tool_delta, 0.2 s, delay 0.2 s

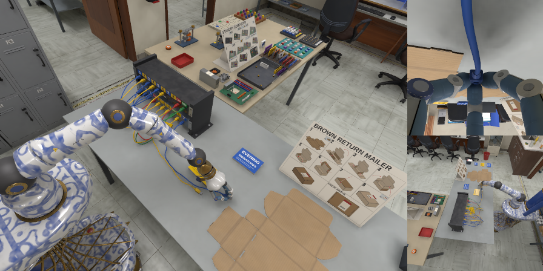R 181 888 402, 59 76 -26, 70 -33 63, 6, tips 0 -13 145, 13 8 145, -4 2 145. Base. Camera 944, 6 77 64, 100 -8 0

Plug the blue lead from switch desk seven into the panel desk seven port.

R503503484500500500494t500509495i488491493m510494493 B500500500
